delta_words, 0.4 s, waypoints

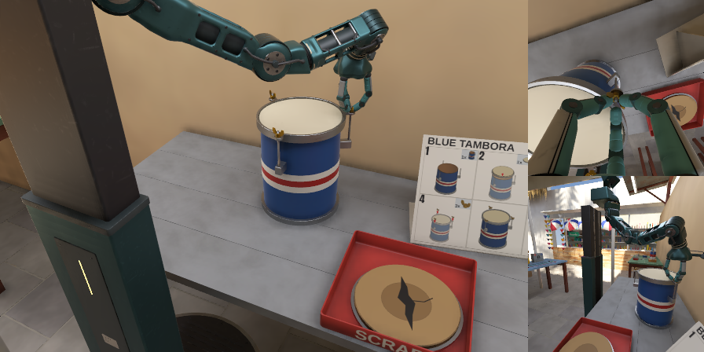R 220 506 1102, 0 100 0, 31 0 -95, 12, tips 0 -15 151, 13 7 152, -11 7 151. Base. Camera 831, -2 55 83, 100 4 0

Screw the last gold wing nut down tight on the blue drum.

R left 1 away 1 cw 15 close 12t500512494i484491490m515492491 B500500500
